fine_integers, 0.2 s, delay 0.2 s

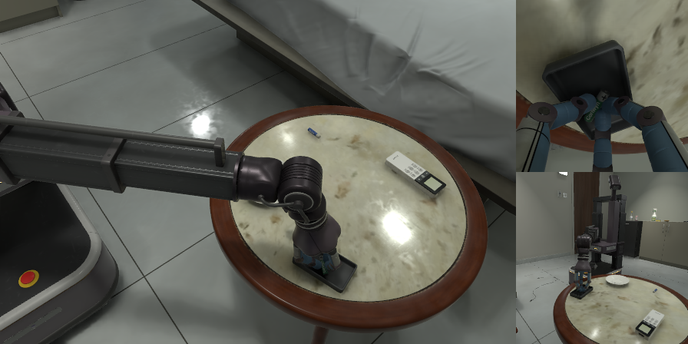R 708 564 444, 23 19 -96, 53 80 29, 5, tips 0 -16 147, 7 5 147, -6 4 147. Camera 901 212 1151, -50 43 -75, 65 76 1
70795,56434,44411,8735,28242,3768,512,0,-1615,14711,696,451,14656,-570,447,14714

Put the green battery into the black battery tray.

70800,56436,44413,8736,28240,3769,1877,0,-1821,14711,1581,884,14634,-1592,891,14654
